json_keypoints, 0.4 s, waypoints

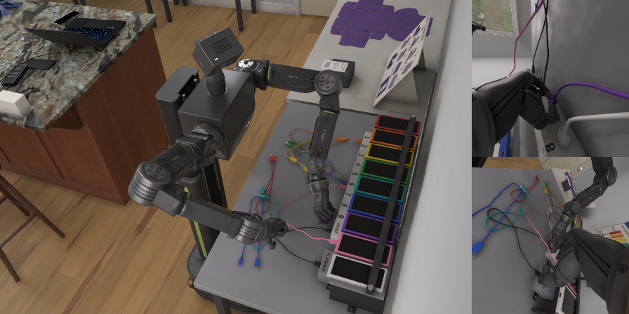R 385 -347 160, 34 0 -94, 0 100 1, 16, tips 14 19 91, 14 59 92, 6 37 62, -8 34 55, -18 33 50. L 495 -120 20, 65 -10 -75, 16 99 0, 5, tips 14 -27 91, 15 -51 93, 6 -38 52, -9 -37 47, -19 -35 42. Base. Camera 712 -1091 1370, -35 61 -71, 91 39 -11
{"right": {"points": [344.1, -347.9, 273.2, 384.9, -365.2, 160.3, 385.0, -329.4, 160.5], "thumb": [14.1, 19.4, 90.9], "index": [14.0, 58.8, 91.5], "middle": [5.6, 36.7, 62.2], "ring": [-8.2, 34.1, 55.2], "little": [-18.0, 32.8, 50.0]}, "left": {"points": [417.0, -107.5, 109.9, 497.3, -107.5, 19.8, 493.4, -132.0, 19.7], "thumb": [14.2, -27.0, 90.8], "index": [15.3, -50.7, 93.1], "middle": [5.6, -38.0, 51.5], "ring": [-8.8, -36.9, 46.8], "little": [-18.9, -34.8, 42.0]}, "base": [0.0, 0.0, 0.000]}

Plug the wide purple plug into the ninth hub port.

{"right": {"points": [344.2, -347.9, 273.0, 385.0, -365.4, 160.1, 385.0, -329.3, 160.3], "thumb": [14.2, 19.3, 90.9], "index": [13.7, 58.8, 91.5], "middle": [5.6, 36.7, 62.3], "little": [-17.8, 32.9, 50.1]}, "left": {"points": [424.2, -105.8, 110.5, 502.8, -107.5, 19.3, 499.8, -127.3, 19.2], "thumb": [15.7, -40.5, 84.1], "index": [17.9, -36.0, 84.1], "middle": [5.5, -37.9, 51.6], "ring": [-9.2, -36.8, 46.2], "little": [-18.6, -34.8, 42.1]}}
